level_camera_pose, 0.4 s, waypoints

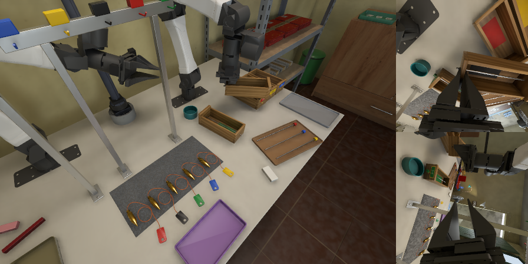R -144 303 547, 96 27 -12, 29 -93 23, 24. L 109 403 638, -1 100 2, 99 1 -15, 7. Camera 1301, -1 74 67, 100 2 0
R464576387596527488529407523024 L527601410499600502599501485007

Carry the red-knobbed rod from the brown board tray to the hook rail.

L527601412499600501586501450000
